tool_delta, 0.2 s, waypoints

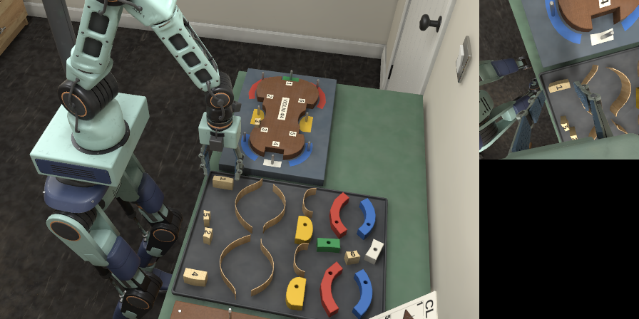R -47 1073 913, 1 100 -1, 98 -1 -20, 72. Base. Camera 1150, 0 75 66, 100 0 0

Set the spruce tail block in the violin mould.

R500501509500500500500 B500500500
